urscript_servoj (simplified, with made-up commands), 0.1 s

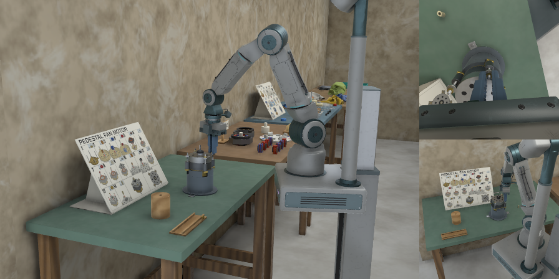R joints -25 19 -45 125 20 42 93, 434 -100 991, 0 -1 -100, -80 60 -1, 9. Torso joints 549. Base. Camera 305 1854 1450, 7 -98 -21, -100 -7 1
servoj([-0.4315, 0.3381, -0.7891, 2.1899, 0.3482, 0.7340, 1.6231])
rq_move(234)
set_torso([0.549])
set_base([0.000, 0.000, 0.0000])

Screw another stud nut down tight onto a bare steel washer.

servoj([-0.4326, 0.3365, -0.7902, 2.1890, 0.3462, 0.7361, 1.6244])
rq_move(204)
set_base([0.000, 0.000, -0.0003])
